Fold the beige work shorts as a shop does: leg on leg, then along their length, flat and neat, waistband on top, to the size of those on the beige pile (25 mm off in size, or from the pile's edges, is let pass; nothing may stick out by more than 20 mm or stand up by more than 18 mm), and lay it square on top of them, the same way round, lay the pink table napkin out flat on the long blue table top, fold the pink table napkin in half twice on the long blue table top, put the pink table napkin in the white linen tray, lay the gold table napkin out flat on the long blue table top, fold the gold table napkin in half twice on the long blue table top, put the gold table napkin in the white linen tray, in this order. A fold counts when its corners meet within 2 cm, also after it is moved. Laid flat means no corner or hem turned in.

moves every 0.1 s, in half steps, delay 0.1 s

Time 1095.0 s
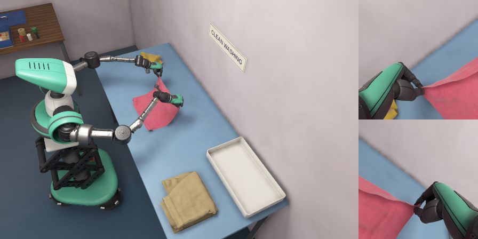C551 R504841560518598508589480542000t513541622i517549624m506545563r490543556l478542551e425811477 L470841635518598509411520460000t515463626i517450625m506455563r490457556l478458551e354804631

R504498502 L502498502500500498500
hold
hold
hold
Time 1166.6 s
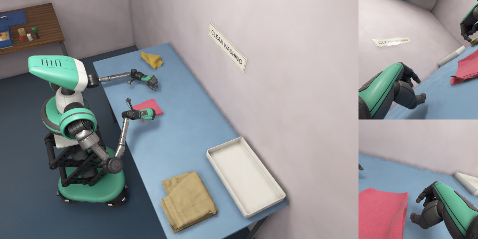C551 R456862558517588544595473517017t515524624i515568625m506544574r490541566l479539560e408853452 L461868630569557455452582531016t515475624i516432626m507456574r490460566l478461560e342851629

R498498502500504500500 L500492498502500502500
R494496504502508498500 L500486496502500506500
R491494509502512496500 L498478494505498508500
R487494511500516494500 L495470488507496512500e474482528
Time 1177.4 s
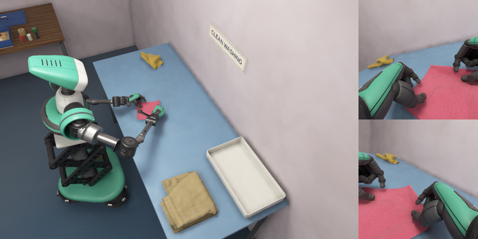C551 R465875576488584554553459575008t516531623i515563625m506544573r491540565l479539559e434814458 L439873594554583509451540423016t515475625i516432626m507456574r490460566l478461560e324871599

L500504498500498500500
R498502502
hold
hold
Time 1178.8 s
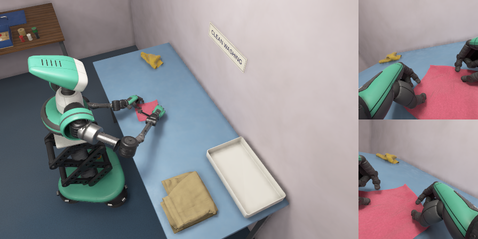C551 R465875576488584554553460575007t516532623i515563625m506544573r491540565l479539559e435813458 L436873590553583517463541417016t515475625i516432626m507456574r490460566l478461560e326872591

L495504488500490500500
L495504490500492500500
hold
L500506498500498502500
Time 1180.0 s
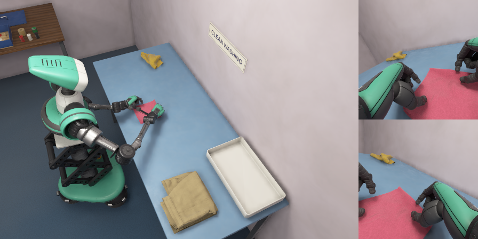C551 R464871576492584554559460570010t515529624i515564625m506544573r491540565l478539559e428828454 L435869587551584521469540414022t514481625i516432626m507456574r490460566l478461560e331872590

R496484500497508492500 L500488506508522501500
R494490498497506490500 L500492506510526501500t501497500
R492494497497504490500 L499494508510526501500
R490492495497502490500 L499492508510526501500
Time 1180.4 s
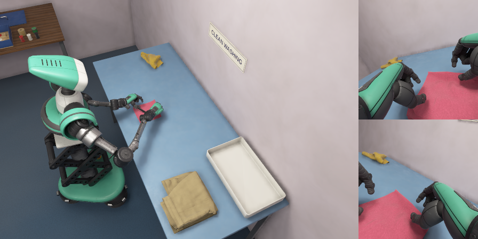C551 R464868576500585553562458567017t515525624i515569625m506544574r491540566l478539560e426832453 L435866588553583519457545422017t515476625i516432626m507456574r490460566l478461560e329871598

R488490495497502490500 L501492510510528499500
R486490493495504492500 L501492512510528499500
R486492493495504492500 L501492514510526501500
R485492491497504490500 L501492514510526501500
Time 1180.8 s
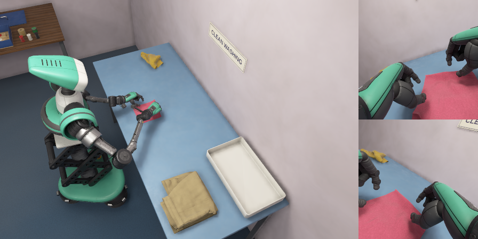C551 R462866575507586551561456566017t515525624i515569625m506544574r491540566l478539560e424834451 L435865590556582514443550435016t515475625i516432626m507456574r490460566l478461560e324868608

R483492491497504490500 L501492514510526501500
R483490491497504492500 L501492514510526501500e482470557
R483490491495502492500 L501492516510526499500e482466559
R483492489495502490500 L501494518510528499500e480464555
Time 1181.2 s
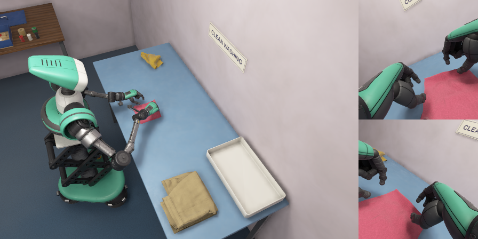C551 R459864573514586549560454565017t515525624i515569625m506544574r491540566l478539560e422835450 L436864592557582510433554449016t515475625i516432626m507456574r490460566l478461560e320863618

R481494489497504490500 L501494516510528501500
R481492489497504490500 L501492516510526501500
R483494491495504492500 L501494516510526501500
R483494491495502492500 L503496516510528501500
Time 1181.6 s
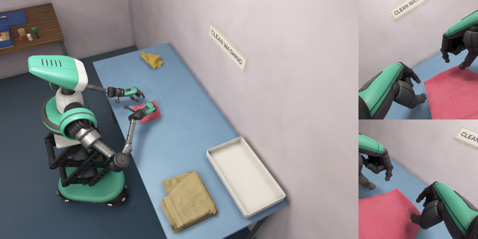C551 R455862570522586546558451565017t515525624i515569625m506544574r491540566l478539560e420836448 L436862596558581505423557470016t515475625i516432626m507456574r490460566l478461560e317856629

R484496493497502492500 L503496518510528501500
R484496493497504490500 L503496516510526501500
R484496493497504490500 L501496514510526501500
R486496493495504490500 L501496512508526501500
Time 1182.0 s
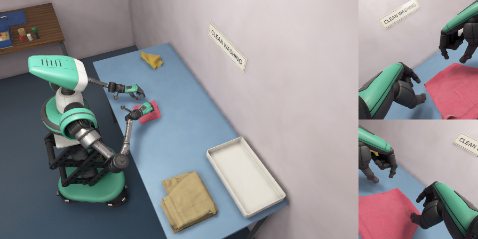C551 R452861569528586543556449565017t515525624i515569625m506544574r491540566l478539560e419837447 L437861599558582500419557490016t515475625i516432626m507456574r490460566l478461560e314846638

R488498493497504492500 L501498514506526498500
R486498495500502494500 L503500514504526496500
R488500495502502496500 L503502514500528494500
R488500495504502496500 L501502516495528492500
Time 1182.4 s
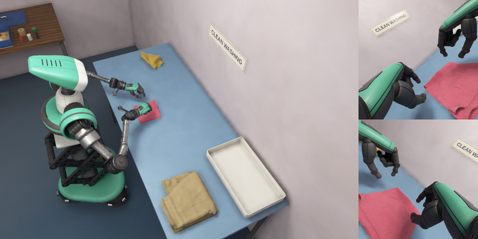C551 R450861567534585541555447565017t515525624i515569625m506544574r491540566l478539560e417839446 L437861601558581493419559509016t515475625i516432626m507456574r490460566l478461560e313837645

R486502495504502496500 L501504516493526490500
R486502495504502496500 L503504516493526488500
R488500495506502498500 L503506516493526488500
R488500495506500498500 L503506516493526490500
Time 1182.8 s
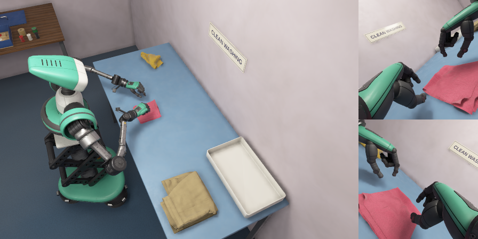C551 R447861566537583542554444563017t515525624i515569625m506544574r491540566l478539560e415841445 L438862604561577478427564522016t515475625i516432626m507456574r490460566l478461560e313828649

R488502495504500496500 L503506516495526490500
R488504497504502496500 L501508516495526490500
R488504497504502496500 L501512512493528490500
R488502497504502496500 L503512512493528490500e530504498
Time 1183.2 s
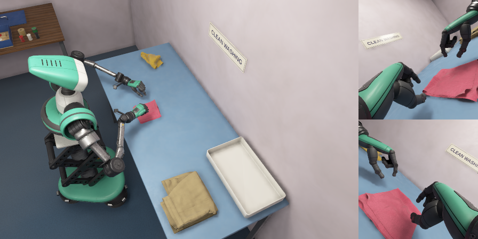C551 R445861565539580545553440561017t515525624i515569625m506544574r491540566l478539560e412842443 L438863607561571466435570531016t515475625i516432626m507456574r490460566l478461560e319818653

R488504497504502498500 L503512512495528490500
R488506499504502498500 L503514512495526492500
R488508499504502496500 L505514512493526492500
R490506499504502496500 L505514512493526490500
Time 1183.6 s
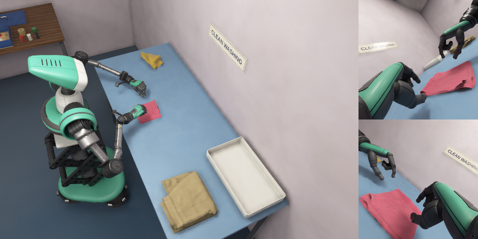C551 R442862565542578547552437558017t515525624i515569625m506544574r491540566l478539560e410844442 L439865609557565450449576540016t515475625i516432626m507456574r490460566l478461560e326819652

R490506499504502498500 L503514512495524490500
R492506499504500498500 L503512510495520492500
R494506498504500498500e498502498 L502508506498516494500
R496504500 L502506504498510496500
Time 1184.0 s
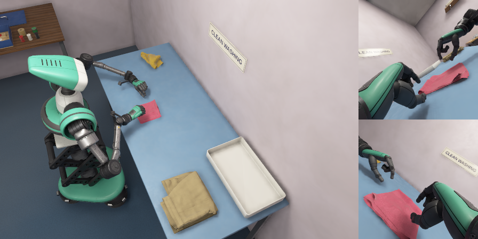C551 R440863565544575548551434555017t515525624i515569625m506544574r491540566l478539560e407846442 L439868612551559438462581545016t515475625i516432626m507456574r490460566l478461560e334823650

hold
L500500500500502500500
hold
hold
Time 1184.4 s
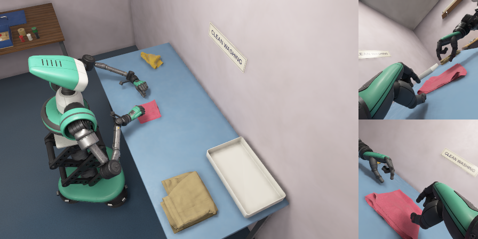C551 R440864565545575549551433555017t515525624i515569625m506544574r491540566l478539560e407846442 L440869612549557435465582546016t515475625i516432626m507456574r490460566l478461560e337824649

L500498496500498502500
L500494494502496502500
L499488488504494502500
L499486484504492504500
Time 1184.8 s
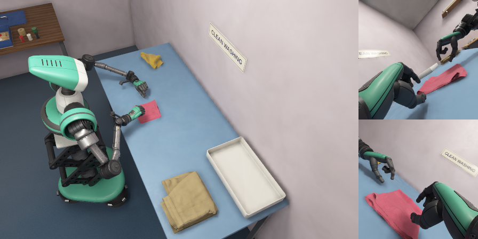C551 R440864565545575549551433555017t515525624i515569625m506544574r491540566l478539560e407846442 L440869611549558436464581546016t515475625i516432626m507456574r490460566l478461560e336824649

L499484478506490506500
L498482476507488508500
L498482474508486507500
L496484474508486507500
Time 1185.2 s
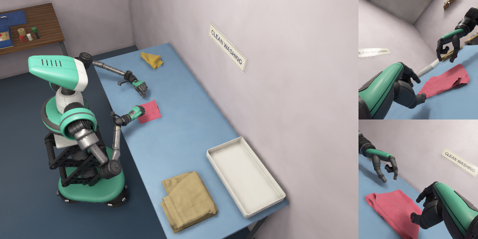C551 R440864565545575549551433555017t515525624i515569625m506544574r491540566l478539560e407846442 L440866607551563442458578547016t515475625i516432626m507456574r490460566l478461560e332821651

L494486472508486507500
L494488472509484509500
L494490470509484509500
L494492470509484509500
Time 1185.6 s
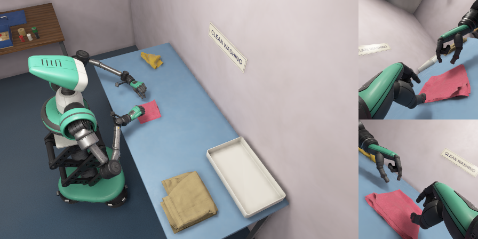C551 R440864565545575549551433555017t515525624i515569625m506544574r491540566l478539560e407846442 L439863602553570452448572546016t515475625i516432626m507456574r490460566l478461560e326817653

L494496470509484509500
L496500470509484511500
L496504470509484511500
L494508472507486512500
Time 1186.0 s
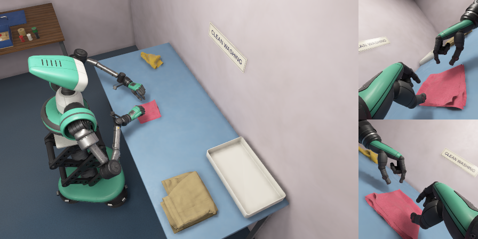C551 R440864565545575549551433555017t515525624i515569625m506544574r491540566l478539560e407846442 L438863596552577463437564544016t515475625i516432626m507456574r490460566l478461560e324815654

L494510474507488512500
L494512474507488512500
L494514474507486512500
L492514476507486514500
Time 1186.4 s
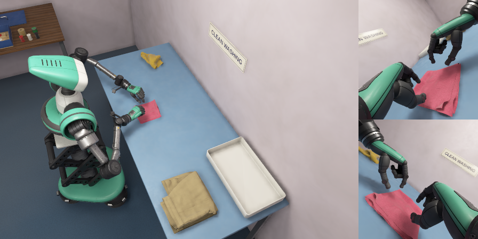C551 R440864565545575549551433555017t515525624i515569625m506544574r491540566l478539560e407846442 L436865591549583472428556540016t515475625i516432626m507456574r490460566l478461560e326813654

L493514480507486512500
L489516487507488510500
L484518495504492506500
L480516503
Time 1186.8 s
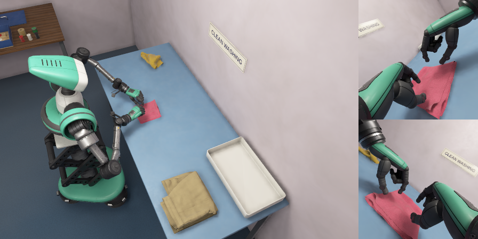C551 R440864565545575549551433555017t515525624i515569625m506544574r491540566l478539560e407846442 L434869587544588480420548535016t515475625i516432626m507456574r490460566l478461560e329812654

L478512503
L480508501
L484504501
L490502501
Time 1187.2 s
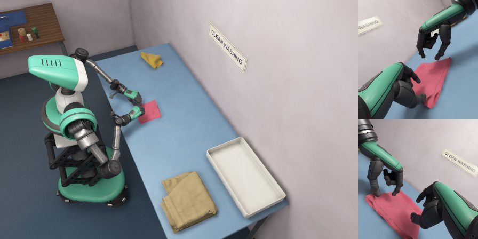C551 R440864565545575549551433555017t515525624i515569625m506544574r491540566l478539560e407846442 L430872588544588482419547534016t515475625i516432626m507456574r490460566l478461560e326814654

hold
L498500500
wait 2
L500500500
L500502500
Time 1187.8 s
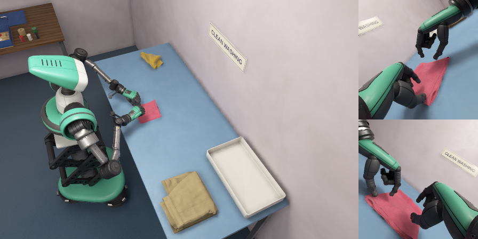C551 R440864565545575549551433555017t515525624i515569625m506544574r491540566l478539560e407846442 L429872588544588482419547534016t515475625i516432626m507456574r490460566l478461560e324814654

hold
L500502500
L500504500
L500504500
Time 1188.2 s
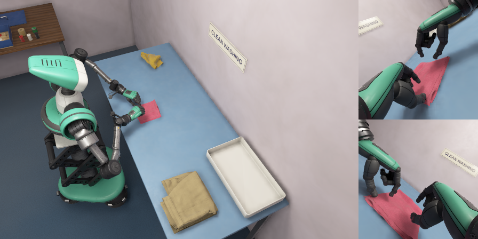C551 R440864565545575549551433555017t515525624i515569625m506544574r491540566l478539560e407846442 L429872588544588482419547534016t515475625i516432626m507456574r490460566l478461560e324814654

L500504500
hold
L500504500t500501500
hold
Lt500502500
Lt500503500
hold
Lt499504501
hold
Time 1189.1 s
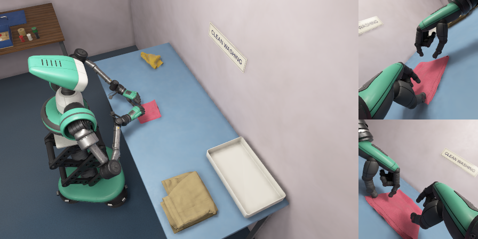C551 R440864565545575549551433555017t515525624i515569625m506544574r491540566l478539560e407846442 L429873588544588482419547535015t515474624i516432626m507456574r490460566l478461560e324815654

hold
L500504500t500504501
Lt500505501
hold
hold
L500502500
Lt500506501
L500504500
Lt500506500
hold
hold
Lt500506501
hold
Lt500506501
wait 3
Lt500507502
L498502500
hold
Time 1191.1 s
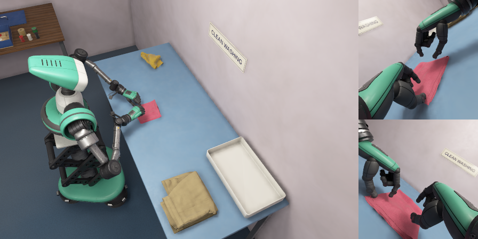C551 R440864565545575549551433555017t515525624i515569625m506544574r491540566l478539560e407846442 L429873588544588482419547535016t515475624i516432626m507456574r490460566l478461560e324815654

Lt500507501
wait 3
L498498500t500507500
L498494500
L496488500
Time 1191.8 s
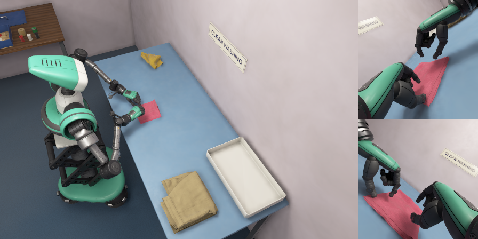C551 R440864565545575549551433555017t515525624i515569625m506544574r491540566l478539560e407846442 L429872588544588482419547535019t515478625i516432626m507456574r490460566l478461560e324814654

L496482500
L496478504498504496500t500498500
L497482508493508492500t500495500
L499488516491512487500t500494500
